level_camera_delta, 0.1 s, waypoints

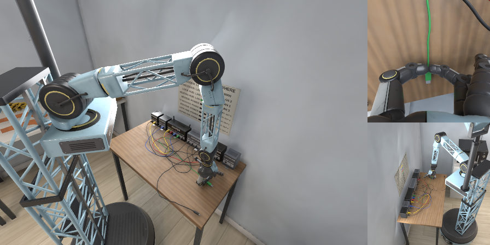R 185 874 667, 10 99 9, 77 -13 62, 0, tips 0 -13 158, 30 113 167, 0 9 160, -30 111 168. Base. Camera 881, 3 55 83, 100 -5 0

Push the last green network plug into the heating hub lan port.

R503474501501484500501t500503499i500496503m500496498r500503498 B500500500
